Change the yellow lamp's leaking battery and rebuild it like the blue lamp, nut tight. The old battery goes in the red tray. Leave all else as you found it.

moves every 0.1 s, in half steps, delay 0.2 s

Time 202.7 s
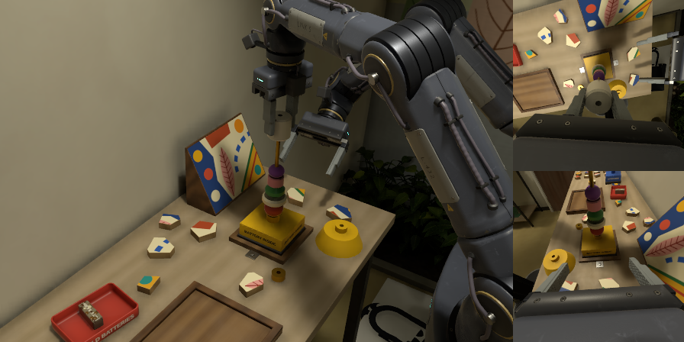C532 R530666516456556430416501554110e585577511 L511626487500600500577500564043e545562416

L500554497e484512500
L502562496
L503558497
L502542499
L500524497500500500515
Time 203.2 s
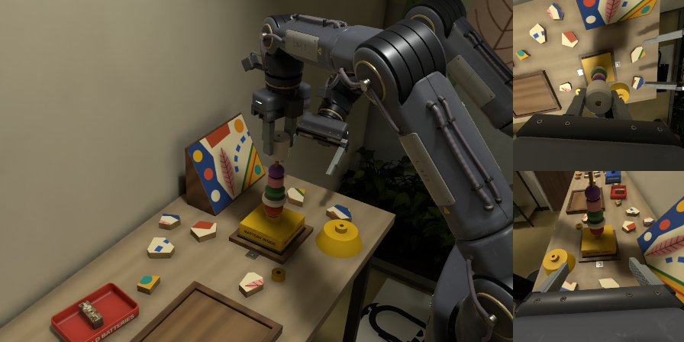C532 R529666517456556430416501554110e585577511 L511640487500600500577500564043e542564417

L500510497
hold
hold
hold
hold
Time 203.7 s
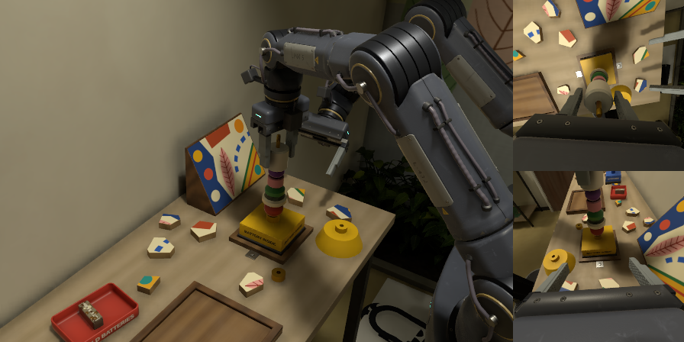C532 R529666516456556430416501554110e585577511 L511643487500600500577500564058e542565417

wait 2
L502480499
L502460499
L502428499
L506410495500500500497
L525422495
L549448492
